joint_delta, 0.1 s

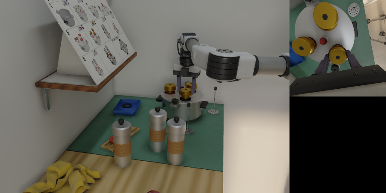R joints -36 94 89 102 86 90 28, 730 -135 149, 0 0 -100, -100 7 0, 53. Torso joints 667. Base. Camera 466 1092 633, 33 -86 -38, -94 -35 -1

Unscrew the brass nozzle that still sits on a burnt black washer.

R497498499502501497176490
